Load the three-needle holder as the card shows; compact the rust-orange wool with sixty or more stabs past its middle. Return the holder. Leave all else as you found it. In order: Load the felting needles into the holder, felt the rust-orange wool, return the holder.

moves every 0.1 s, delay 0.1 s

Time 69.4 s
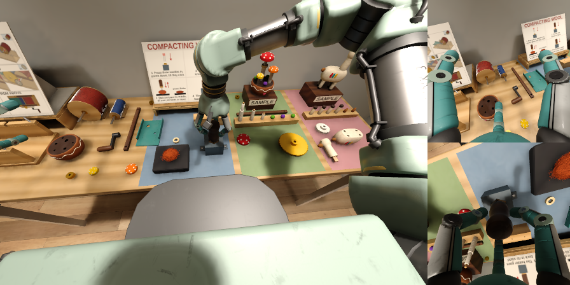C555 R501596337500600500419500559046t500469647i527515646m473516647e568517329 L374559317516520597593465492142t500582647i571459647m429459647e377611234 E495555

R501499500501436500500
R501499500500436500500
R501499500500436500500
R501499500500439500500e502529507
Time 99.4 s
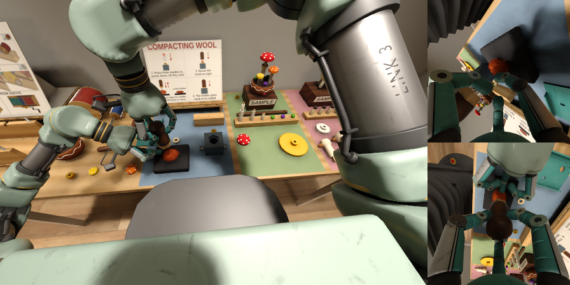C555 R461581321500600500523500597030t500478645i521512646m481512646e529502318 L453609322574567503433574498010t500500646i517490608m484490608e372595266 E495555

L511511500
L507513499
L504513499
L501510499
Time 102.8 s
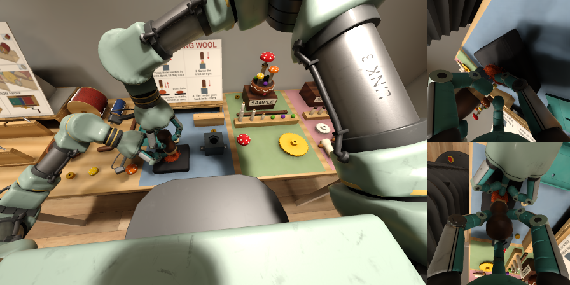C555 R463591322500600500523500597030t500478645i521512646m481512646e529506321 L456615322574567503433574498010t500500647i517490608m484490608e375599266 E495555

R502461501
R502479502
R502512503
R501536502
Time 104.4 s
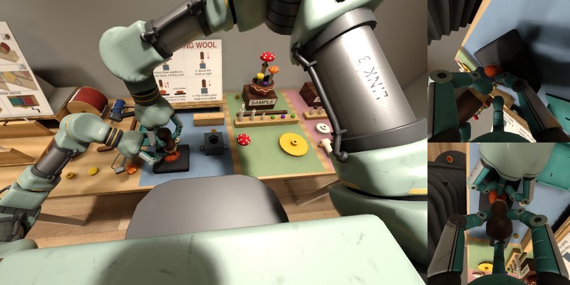C555 R463591323500600500523500597030t500478645i521512646m481512646e529507322 L456615322574567503433574498010t500500646i517490608m484490608e375599266 E495555

R499461499 L501499499
R498479499
R498512499
R499536500 Lt500502502
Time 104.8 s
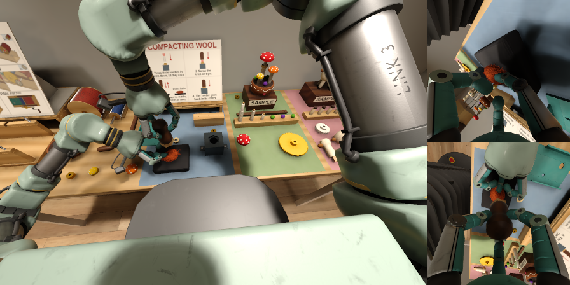C555 R462582324500600500523500597030t500478645i521512646m481512646e530502319 L455615322574567503433574498010t500500646i517490608m484490608e374599266 E495555

R501536499t500523488i469482479m531483479
R501518499
R501485499 Lt500503501
R502462498
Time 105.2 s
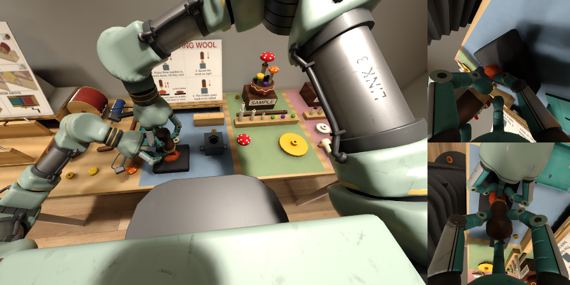C555 R462591323500600500523500597030t500478645i521512646m481512646e528507321 L456615322574567503433574498010t500499647i517490608m484490608e375599266 E495555

R502461497
R502479496
R501512496
R501536498
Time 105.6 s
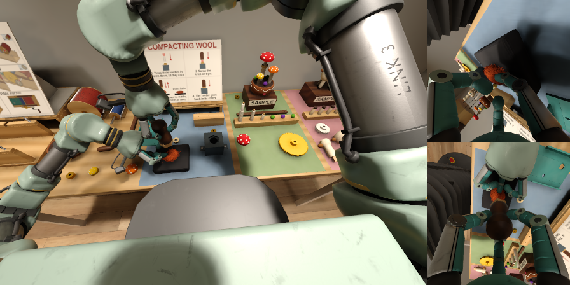C555 R462582323500600500523500597030t500478645i521512646m480512646e530502319 L455615322574567503433574498010t500500647i517490608m484490608e374599266 E495555

R501536498
R501518499
R501485499
R501462498
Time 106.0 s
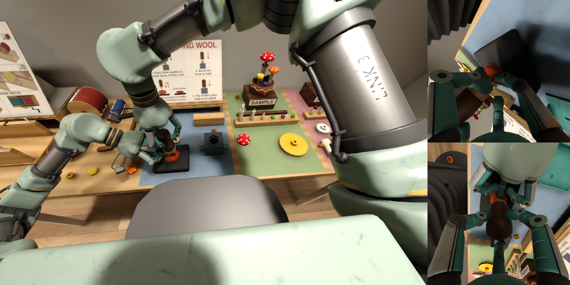C555 R462591323500600500523500597030t500478645i521512646m480512646e528507321 L455615322574567503433574498010t500500647i517490608m484490608e375599266 E495555

R501461497
R501479496
R501512497
R501535498
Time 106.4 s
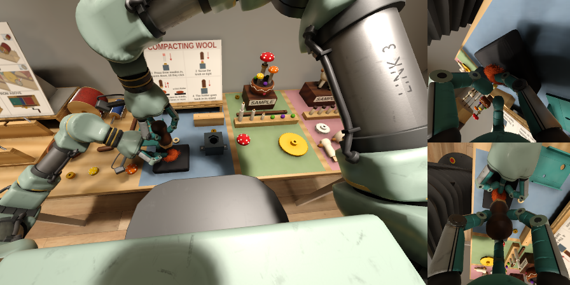C555 R462582322500600500523500597030t500478645i521512646m480512646e530502319 L455615322574567503433574498010t500500647i517490608m484490608e374599266 E495555

R501536499
R501518499
R501485499
R501462498
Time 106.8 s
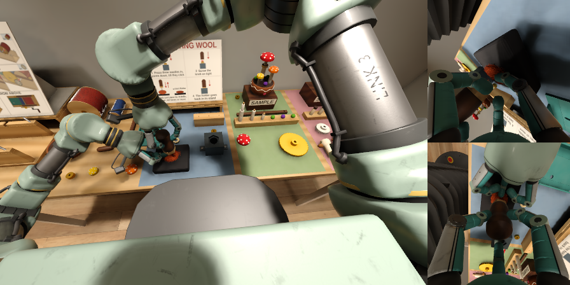C555 R462591322500600500523500597030t500478645i521512646m481511646e528507321 L455615322574567503433574498010t500500647i517490608m484490608e375599266 E495555

R501462497
R500479496
R501512496
R500535498
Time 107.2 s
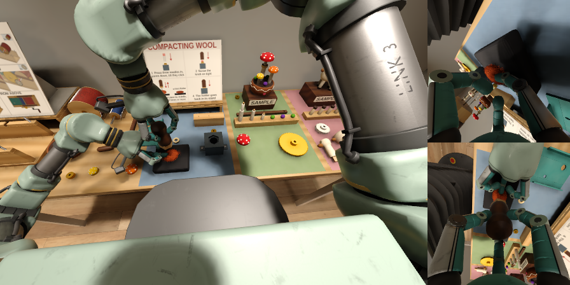C555 R462582322500600500523500597030t500478645i521512646m480512646e529501318 L455615322574567503433574498010t500500647i517490608m484490608e374599266 E495555

R501536499
R501518499
R501485499e503497499
R502462498
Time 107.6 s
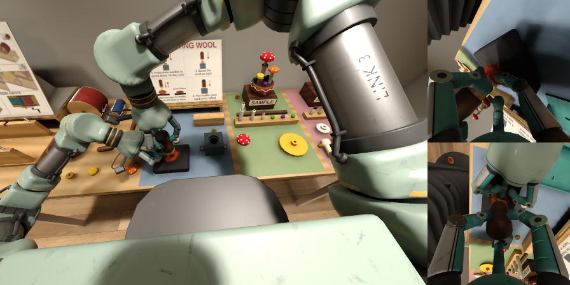C555 R462592321500600500523500597030t500478645i521512646m480511646e528506320 L455615322574567503433574498010t500500647i517490608m484490608e375599266 E495555

R501461499
R501475499
Lt500503502
hold
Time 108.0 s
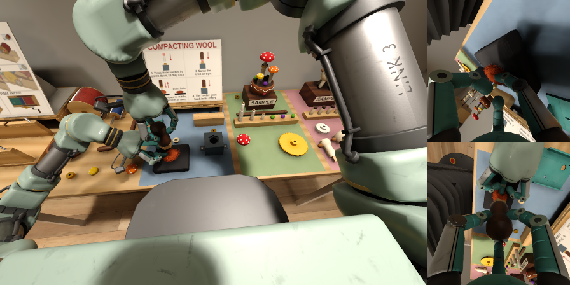C555 R462581321500600500523500597030t500478645i521512646m480511646e529501319 L455615322574567503433574498010t500500647i517490608m484490608e374599266 E495555

hold
hold
R502498504
R503502508
R502520509 Lt500503501
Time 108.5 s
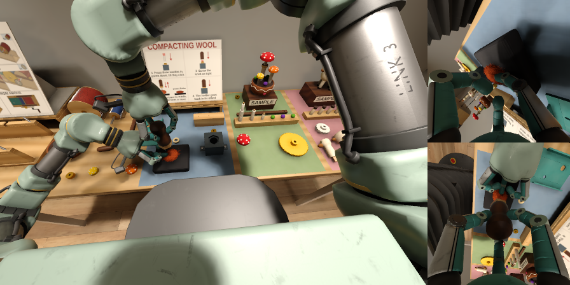C555 R462581321500600500523500597030t500478645i521512646m480511646e529501318 L455615322574567503433574498010t500500647i517490608m484490608e375599266 E495555

R502537505
R501536501
R501518499
R501485499
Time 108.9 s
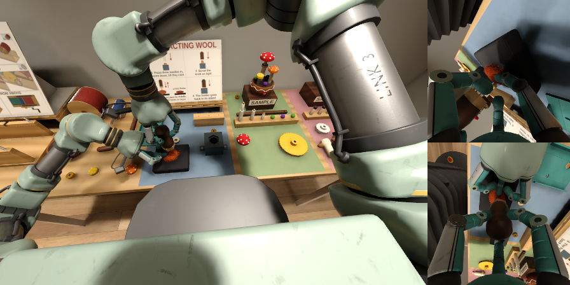C555 R462590324500600500523500597030t500478645i521512646m481511646e528507321 L455615322574567503433574498010t500500647i517490608m484490608e374599266 E495555

R502463498
R504462499
R506479498
R506511499
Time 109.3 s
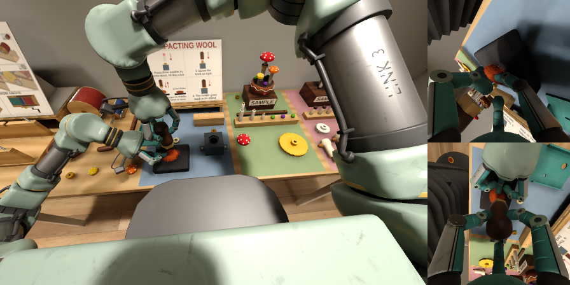C555 R462583324500600500523500597030t500478645i521512646m480511646e530503319 L455615322574567503433574498009t500500647i517490608m484490608e375599266 E495555

R504535499
R502535499
R501518499
R501485499
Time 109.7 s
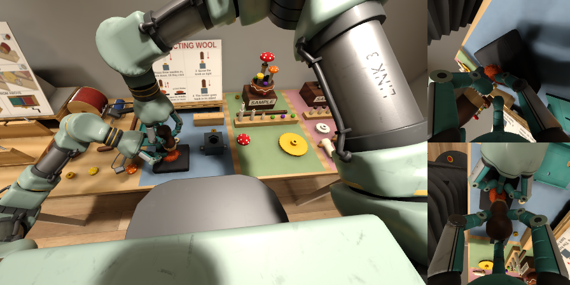C555 R463590324500600500523500597030t500478645i521512646m480511646e530506321 L455615322574567503433574498010t500500646i517490608m484490608e374599266 E495555

R502463498
R503462497
R504479496
R504512496
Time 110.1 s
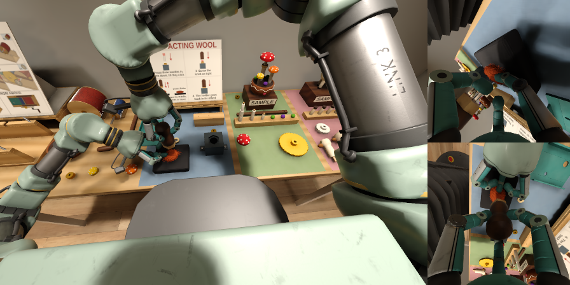C555 R464583324500600500523500597030t500478645i521512646m480511646e531502319 L455615322574567503433574498010t500500646i517490608m484490608e375599266 E495555

R502535498
R501536498 Lt500503502
R501517499
R501485498
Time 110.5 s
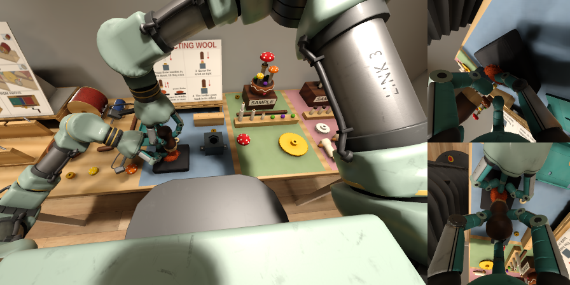C555 R464590323500600500523500597030t500478645i521512646m480511646e530506321 L455615322574567503433574498010t500500646i517490608m484490608e374599266 E495555

R501463498
R501463496
R501480495
R501511495
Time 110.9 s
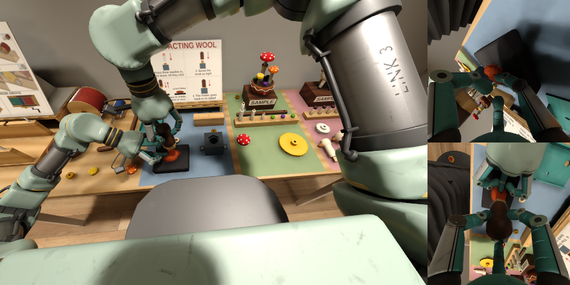C555 R464583323500600500523500597030t500478645i521512646m480511646e531502319 L455615322574567503433574498010t500500647i517490608m484490608e374599266 E495555

R500534497i469481478m532484479
R501535498
R501518499
R501486499 Lt500504502
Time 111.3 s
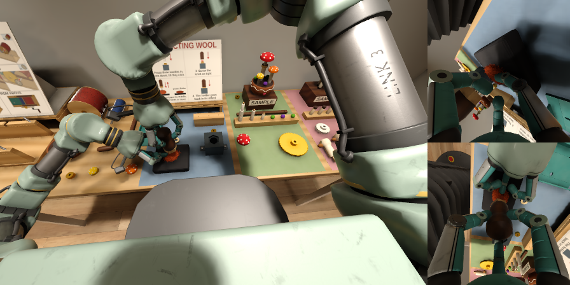C555 R464590322500600500523500597030t500478645i521512646m481512646e530505321 L455615322574567503433574498010t500500647i517490608m484490608e374599266 E495555

R501463498
R499462496
R497479495
R498512495e494511505
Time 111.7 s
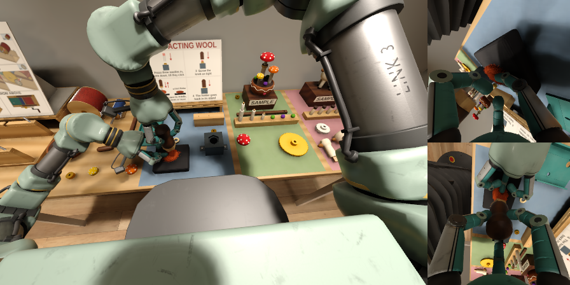C555 R464583321500600500523500597030t500478645i521512646m481512646e531501319 L455615322574567503433574498009t500500647i517490608m484490608e374599266 E495555

R499535498e491524512
R501535498 Lt500503501
R501518499
R501485498
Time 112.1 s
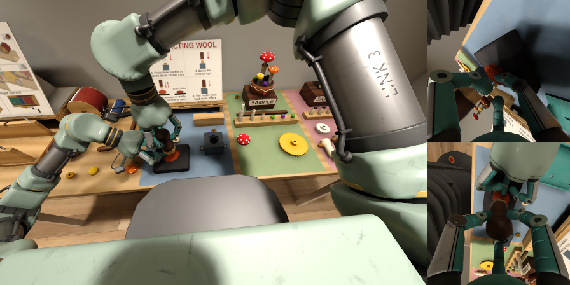C555 R463590321500600500523500597030t500478645i521512646m481512646e529505321 L455615322574567503433574498010t500500647i517490608m484490608e375599266 E495555

R501463498 Lt500504502
R498462497
R495479496
R496512497
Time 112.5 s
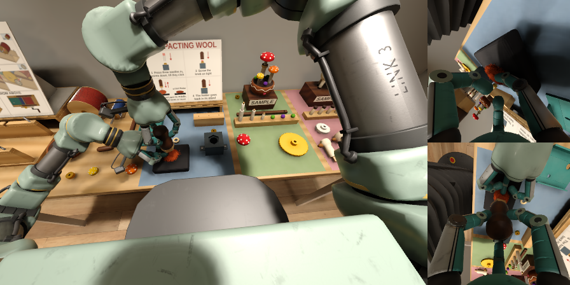C555 R463583320500600500523500597030t500478645i521512646m481512646e530502319 L455615322574567503433574498010t500500646i517490608m484490608e374599266 E495555

R497535498
R500535499
R501518499
R502485499
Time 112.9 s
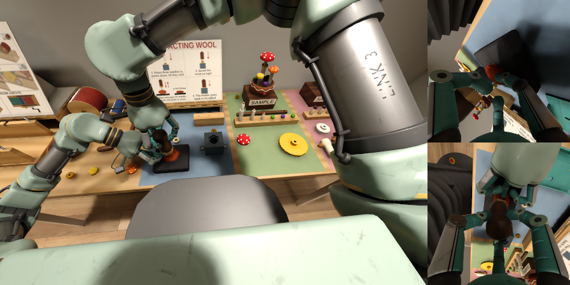C555 R461590320500600500523500597030t500478645i521512646m481512646e527505320 L455615322574567503433574498010t500500646i517490608m484490608e375599266 E495555

R502463499 Lt500503502
R502462502
R503480503
R503512504
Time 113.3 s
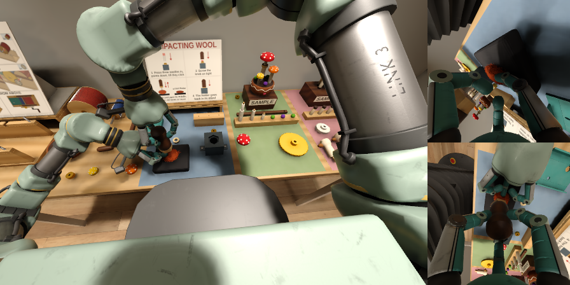C555 R461583320500600500523500597030t500478645i521512646m481512646e528502318 L455615322574567503433574498010t500500647i517490608m484490608e374599266 E495555

R503535502
R502535500
R501517499
R501485499
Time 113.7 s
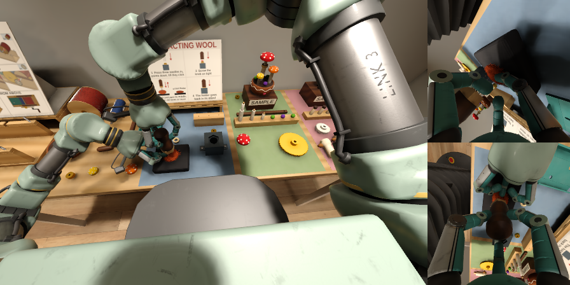C555 R462590321500600500523500597030t500478645i521512646m481512646e528505320 L455615322574567503433574498010t500500647i517490608m484490608e374599266 E495555

R502463499
R502462500
R502479502
R501512502
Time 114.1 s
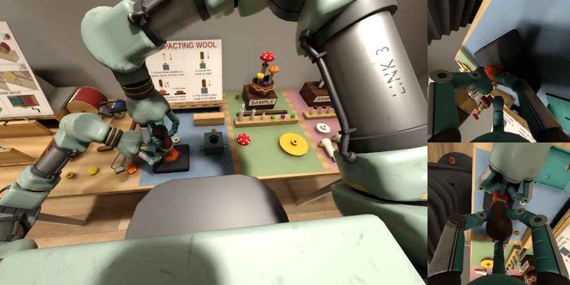C555 R462583321500600500523500597030t500478645i521512646m481512646e529502318 L455615322574567503433574498010t500500647i517490608m484490608e375599266 E495555

R501535502
R501536500
R501517499
R501485499
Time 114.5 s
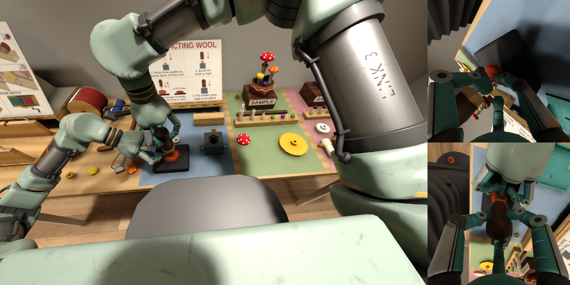C555 R462590322500600500523500597030t500478645i521512646m481512646e528506321 L455615322574567503433574498010t500500647i517490608m484490608e375599266 E495555

R502463498
R502463500
R502479502 Lt500504502
R501511502
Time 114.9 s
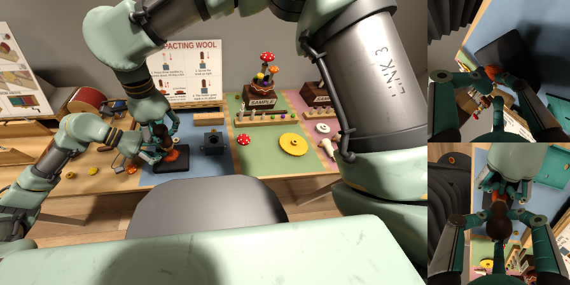C555 R462583322500600500523500597030t500478645i521512646m481512646e529502319 L455615322574567503433574498010t500500647i517490608m484490608e374599266 E495555

R501535502
R501536500
R501518499
R501485499
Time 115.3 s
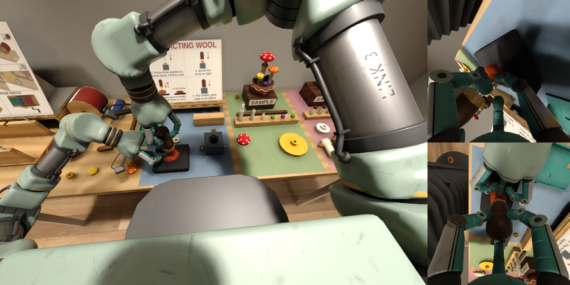C555 R462590323500600500523500597030t500478645i521512646m481512646e528506321 L455615322574567503433574498010t500500647i517490608m484490608e375599266 E495555

R502463498
R501463499
R502476499
hold
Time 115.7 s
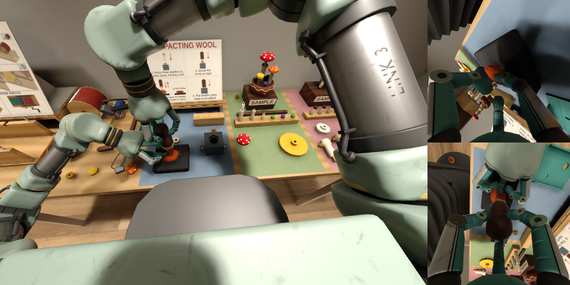C555 R462583323500600500523500597030t500478645i521512646m481512646e529502319 L455615322574567503433574498009t500500647i517490608m484490608e374599266 E495555

hold
hold
hold
R499498493
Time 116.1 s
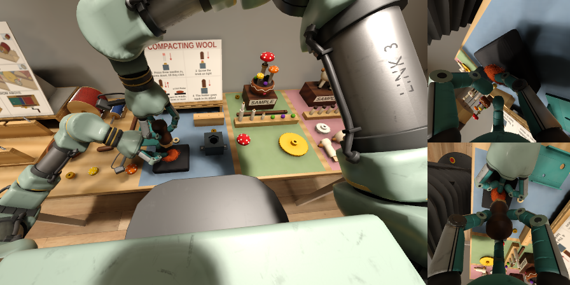C555 R463581323500600500523500597030t500478645i521512646m481512646e530501318 L455615322574567503433574498009t500500647i517490608m484490608e375599266 E495555

R498502488
R498519488e492512506
R499536492
R501535497
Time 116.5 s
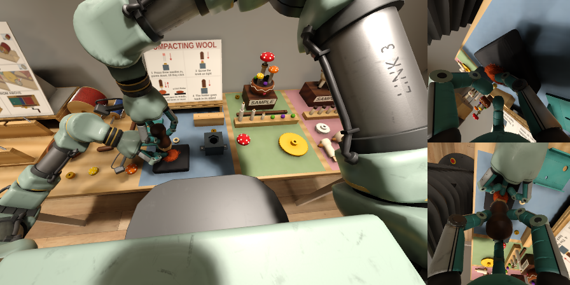C555 R462585320500600500523500597030t500478645i521512646m481512646e529501318 L455615322574567503433574498010t500500647i517490608m484490608e374599266 E495555

R501518499
R501485499
R502463499
R504462501
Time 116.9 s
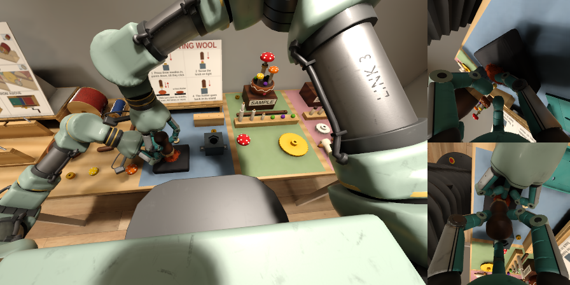C555 R462589320500600500523500597030t500478645i521512646m481512646e527506320 L455616322574567503433574498010t500500647i517490608m484490608e375599266 E495555

R507480502
R506511502
R504534502
R502535500
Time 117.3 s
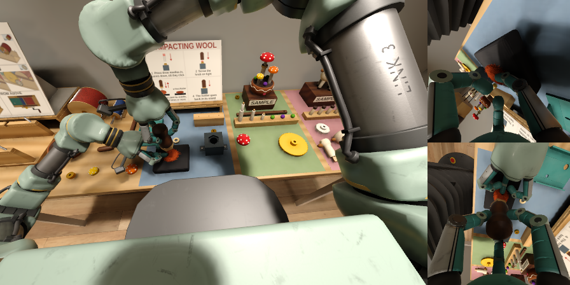C555 R463585321500600500523500597030t500478645i521512646m481512646e530502319 L455615322574567503433574498010t500500647i517490608m484490608e374599266 E495555

R501518499
R501485498
R502463499
R503462502 Lt500503501
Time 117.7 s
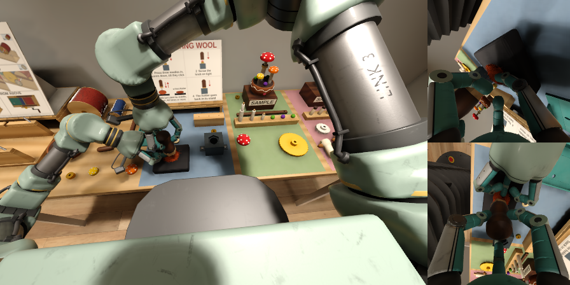C555 R463589321500600500523500597030t500478645i521512646m481512646e529506321 L455615322574567503433574498010t500500647i517490608m484490608e375599266 E495555

R504480503
R504512503
R503534502
R502535500
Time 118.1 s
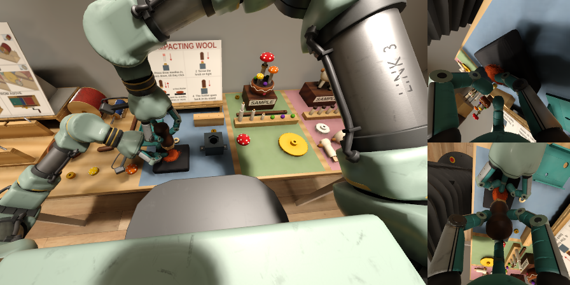C555 R464585322500600500523500597030t500478645i521512646m481512646e531502319 L455616322574567503433574498010t500500646i517490608m484490608e374599266 E495555

R501517499 Lt500504502
R501486499
R501463499
R501462501 Lt500504503
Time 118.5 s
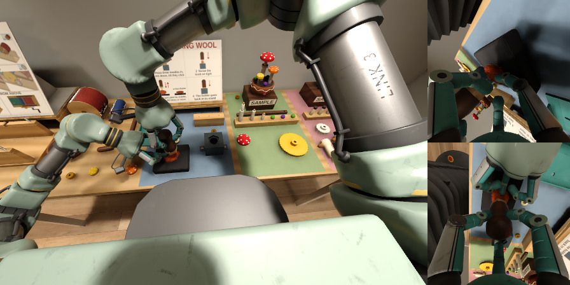C555 R464590322500600500523500597030t500478645i521512646m481512646e530506321 L455616322574567503433574498010t500500646i517490608m484490608e375599266 E495555

R501479503
R501511503
R501534503
R501535500
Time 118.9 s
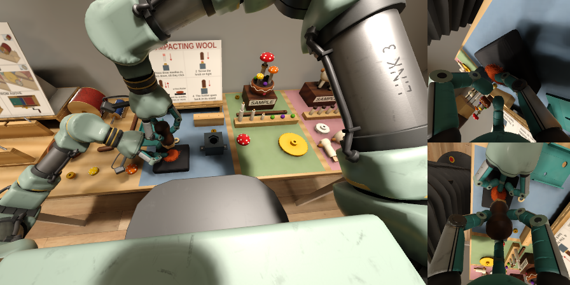C555 R464585323500600500523500597030t500478645i521512646m481512646e531502319 L455615322574567503433574498009t500500647i517490608m484490608e374599266 E495555

R501517499
R502486498 Lt500504502
R502464498
R499463500
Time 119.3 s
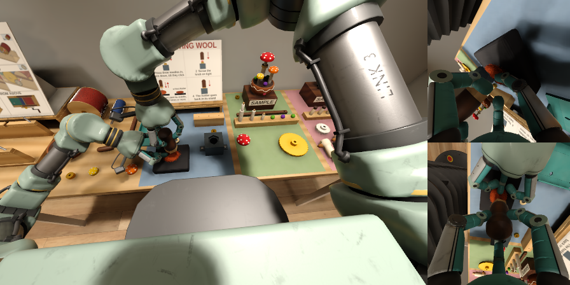C555 R464589323500600500523500597030t500478645i521512646m481512646e530506321 L455615322574567503433574498010t500500647i517490608m484490608e375599266 E495555

R498480502
R498511502
R499534501
R500534500
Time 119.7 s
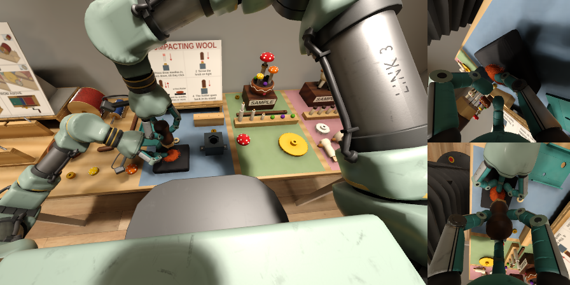C555 R463585324500600500523500597030t500478645i521512646m481512646e530502319 L455615322574567503433574498010t500500647i517490608m484490608e374599266 E495555

R501517499 Lt500504501
R501486499
R501464498
R498463499
